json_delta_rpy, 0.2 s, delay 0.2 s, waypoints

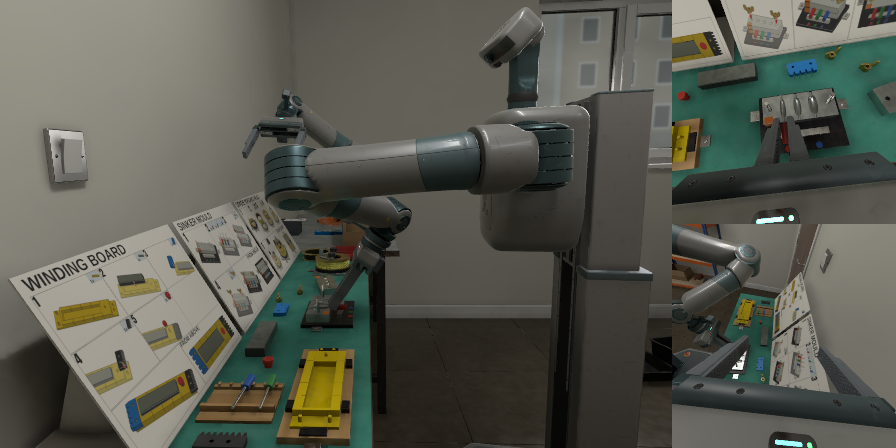R 701 -118 1193, 2 82 -57, 100 4 8, 128. L 485 60 827, 56 8 -83, 14 -99 0, 13. Camera 269 1053 1181, 20 -97 -16, -98 -20 -3

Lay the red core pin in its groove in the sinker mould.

{"right": {"position": {"x": 0.0, "y": 0.0, "z": -0.5}, "rotation": {"roll": 0.0, "pitch": -0.1, "yaw": 0.0}}, "left": {"position": {"x": 0.0, "y": 0.0, "z": -6.0}, "grip": 0.18}}
